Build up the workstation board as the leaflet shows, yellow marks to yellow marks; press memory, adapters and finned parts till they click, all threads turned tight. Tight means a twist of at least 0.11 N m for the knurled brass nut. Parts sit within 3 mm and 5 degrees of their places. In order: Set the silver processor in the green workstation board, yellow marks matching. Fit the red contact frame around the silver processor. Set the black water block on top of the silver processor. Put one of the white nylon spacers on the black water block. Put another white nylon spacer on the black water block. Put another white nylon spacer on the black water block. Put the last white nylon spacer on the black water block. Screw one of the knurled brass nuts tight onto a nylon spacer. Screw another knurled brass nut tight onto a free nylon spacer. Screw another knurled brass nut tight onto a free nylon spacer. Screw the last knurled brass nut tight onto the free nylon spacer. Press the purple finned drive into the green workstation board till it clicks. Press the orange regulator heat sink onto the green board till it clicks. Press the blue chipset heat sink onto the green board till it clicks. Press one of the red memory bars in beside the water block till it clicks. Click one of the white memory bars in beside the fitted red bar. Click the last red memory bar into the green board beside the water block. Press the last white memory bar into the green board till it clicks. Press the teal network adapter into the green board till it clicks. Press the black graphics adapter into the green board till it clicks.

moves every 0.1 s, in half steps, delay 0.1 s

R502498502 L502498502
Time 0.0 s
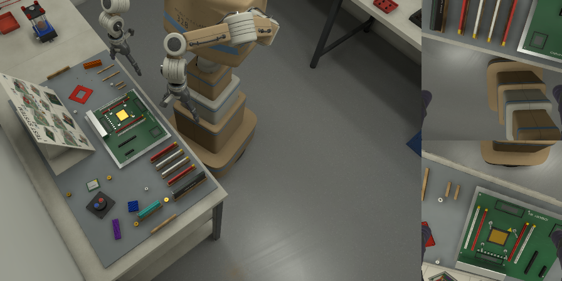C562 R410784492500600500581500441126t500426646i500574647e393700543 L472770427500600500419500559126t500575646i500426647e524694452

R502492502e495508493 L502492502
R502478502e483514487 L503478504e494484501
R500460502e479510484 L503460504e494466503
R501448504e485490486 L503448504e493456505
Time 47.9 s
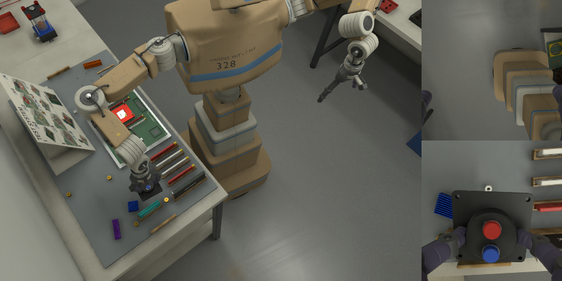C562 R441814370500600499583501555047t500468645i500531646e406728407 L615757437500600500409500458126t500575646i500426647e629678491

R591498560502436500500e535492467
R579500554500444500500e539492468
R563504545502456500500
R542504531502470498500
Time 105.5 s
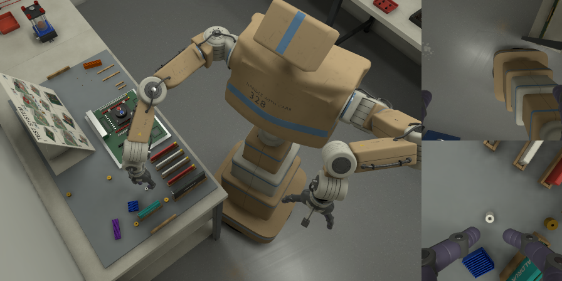C562 R433827376500600500592500461024t500479646i500520646e452733422 L573757326500600500416500554126t500575646i500426647e625678343

hold
R503496504500500500500
R503496504
hold
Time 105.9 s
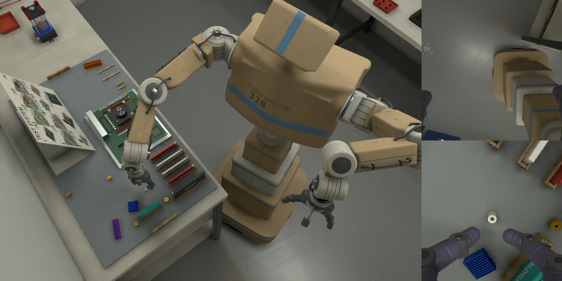C562 R432828376500600500592500461024t500479646i500520646e452734422 L573757326500600500416500554126t500575646i500426647e625678343

R503498504
R503506504
R505516503
R505528503
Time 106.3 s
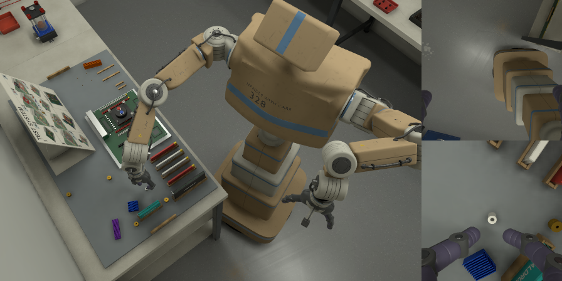C562 R432829376500600500592500461024t500479646i500520646e452735421 L573757326500600500416500554126t500575646i500426647e625678343

R505538505
R503538506
R503534504
R503524504
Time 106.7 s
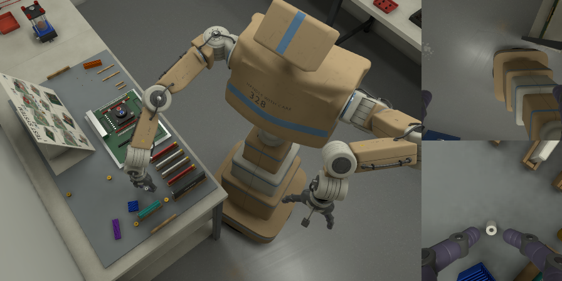C562 R432837376500600500592500461024t500479646i500520646e455740420 L573757326500600500416500554126t500575646i500426647e625678343

R503514504
hold
R503498504
hold
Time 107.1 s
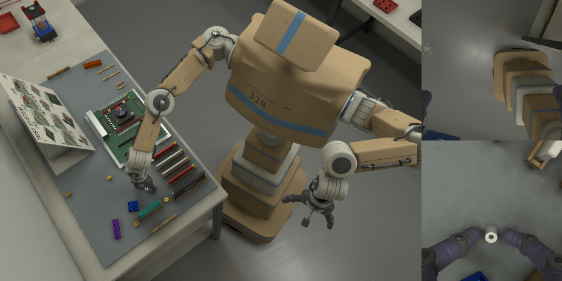C562 R432840375500600500592500461024t500479646i500520646e457744418 L573757326500600500416500554126t500575646i500426647e625678343

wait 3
R503496506
R505496507
hold
hold
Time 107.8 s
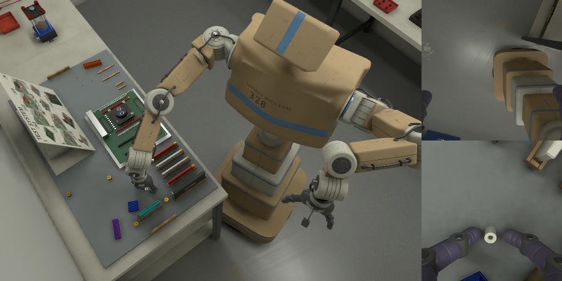C562 R433840376500600500592500461024t500479646i500520646e457743419 L573757326500600500416500554126t500575646i500426647e625678343

hold
R503496504t500505500i500496500
hold
Rt500505500
Rt500505500i500496500
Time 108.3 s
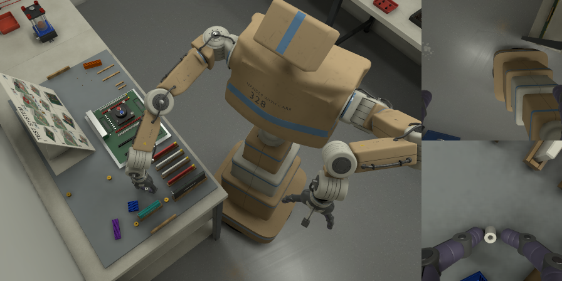C562 R433840376500600500592500461017t500484646i500517646e456743419 L573757326500600500416500554126t500575646i500426647e625678343

Rt500504500i500496500
Ri500496500
Ri500498500
Rt500506498i500492497
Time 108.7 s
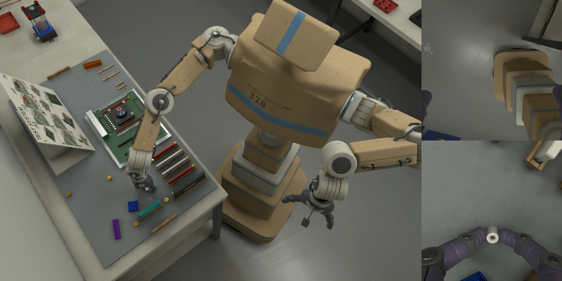C562 R433840376500600500592500461010t500487646i500514646e456743419 L573757326500600500416500554126t500575646i500426647e625678343

Rt500510496i500486494
Rt500512495i500484493
Rt500512495i500483493
R503488506t500511495
R503478506
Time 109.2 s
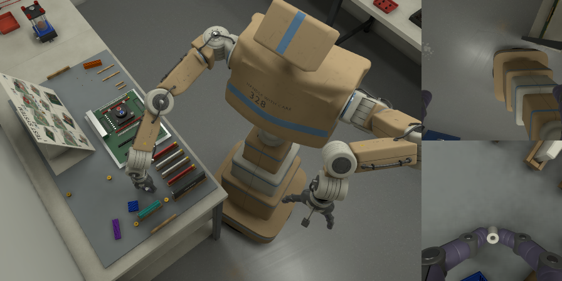C562 R433840376500600500592500461007t500489646i500512646e456743419 L573757326500600500416500554126t500575646i500426647e625678343

R500464510
R495454519500498500500
R485448539500496500500
R476452557500492500500
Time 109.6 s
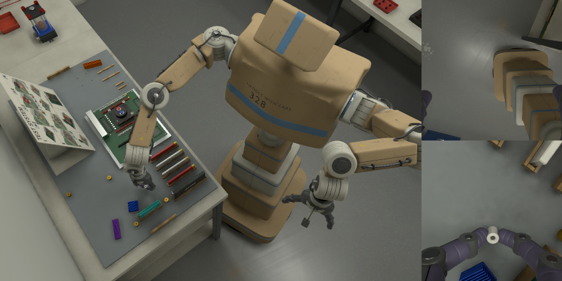C562 R432834377500600500592500462006t500489646i500512646e452738422 L573757326500600500416500554126t500575646i500426647e625678343

R464462578500490500500e450460568
R458476591502488500500
R457484598502488500500
R455486598500488500500
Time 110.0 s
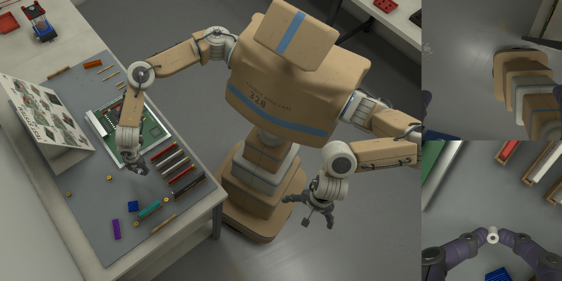C562 R425827392499600500595500468006t500489646i500512646e441730437 L573757326500600500416500554126t500575646i500426647e625678343

R453488598500488500500
R455488596502488500500
R453488598502486500500
R455488598500486500500
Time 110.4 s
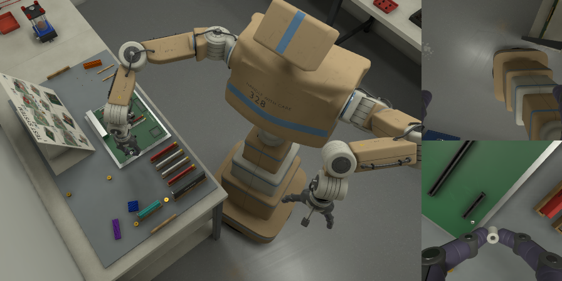C562 R415825412499600500597500476006t500489646i500512646e434727456 L573757326500600500416500554126t500575646i500426647e625678343

R455486596500488500500e493506571
R455484598500488500500e497508570
R455484596500488500500e499506561
R458486591502488502500
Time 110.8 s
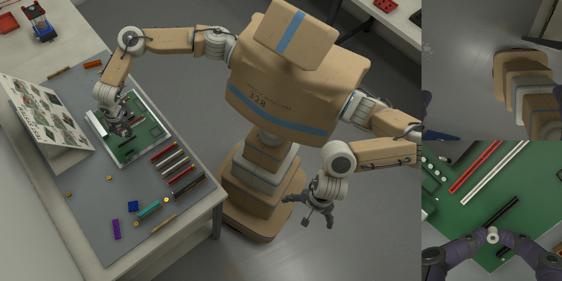C562 R405823433500600500599500486006t500489646i500512646e433727472 L572757326500600500416500554126t500575646i500426647e625678343

R464490578502490502500
R473496560500492502500
R485500537500494502500
R493502518
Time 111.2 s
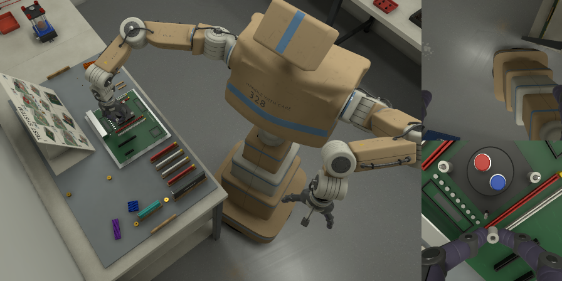C562 R397821449500600500600500493006t500489646i500512646e434727482 L572757326500600500416500554126t500575646i500426647e625678343

R499502506
hold
hold
hold
